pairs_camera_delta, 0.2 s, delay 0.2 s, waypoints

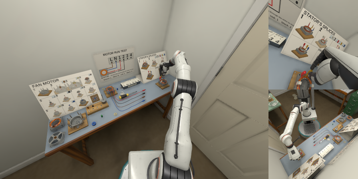R 307 -161 996, 0 74 68, -28 -65 71, 2, tips 21 49 177, 23 81 178, 9 64 89, -14 61 79, -31 60 72. Base. Head -1 42. Camera 665, 0 -74 -67

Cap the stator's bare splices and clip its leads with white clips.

position x=-49 y=-23 z=-38 rotation rx=+0.3 ry=-0.2 rz=-0.3 grip=+20 thumb thumb_x=+0 thumb_y=-15 thumb_z=+0 index index_x=-2 index_y=+16 index_z=+0 middle middle_x=+0 middle_y=-2 middle_z=+8 ring ring_x=+0 ring_y=-3 ring_z=+8 little little_x=+1 little_y=-3 little_z=+6 | base forward=+0 left=+0 turn_left=+0.0 | head pan=+0.7 tilt=+0.1
